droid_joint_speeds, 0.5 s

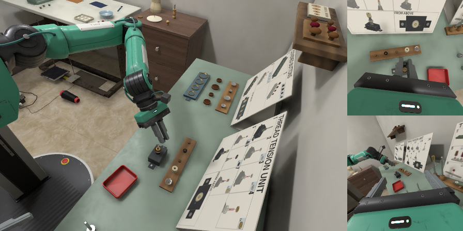R joints 43 47 -52 117 -74 24 -32, 551 -39 207, 30 95 -7, 94 -30 -17, 110. L joints 48 81 -53 127 -122 61 43, 545 386 133, 60 -7 -79, -12 -99 0, 12. Torso joints 536. Camera 795 40 695, -37 59 -72, 79 60 8

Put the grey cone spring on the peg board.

[0.00, 0.00, 0.00, 0.00, 0.00, 0.00, 0.00, 0.00, 0.04, -0.21, -0.10, -0.84, 1.28, -0.24, -2.37, 1.00, 0.001]
